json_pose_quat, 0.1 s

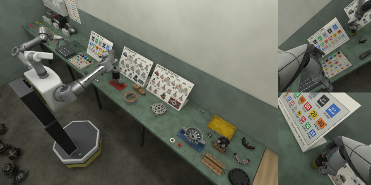R 760 103 77, 0 0 -100, 89 45 0, 53, tips 13 16 134, 26 86 136, 6 85 136, -11 43 72. L 431 458 305, 0 0 -100, -100 0 0, 104, tips 9 10 133, 25 -112 135, 6 -113 135, -11 -113 131. Base. Camera -121 -1107 1254, 50 43 -76, 67 -74 2
{"right": {"position": [0.760, 0.103, 0.077], "rotation": [0.002, -0.525, -0.851, -0.001], "gripper": 0.053, "thumb": [0.013, 0.016, 0.134], "index": [0.026, 0.086, 0.136], "middle": [0.006, 0.085, 0.136], "ring": [-0.011, 0.043, 0.072]}, "left": {"position": [0.431, 0.458, 0.305], "rotation": [0.001, -0.707, 0.707, -0.002], "gripper": 0.104, "thumb": [0.009, 0.010, 0.133], "index": [0.025, -0.112, 0.135], "middle": [0.006, -0.113, 0.135], "ring": [-0.011, -0.113, 0.131]}, "base": [0.000, 0.000, 0.000]}

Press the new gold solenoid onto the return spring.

{"right": {"position": [0.760, 0.103, 0.067], "rotation": [0.001, -0.525, -0.851, -0.002], "middle": [0.007, 0.086, 0.136]}, "left": {"position": [0.432, 0.457, 0.305], "rotation": [0.001, -0.707, 0.707, -0.001]}}
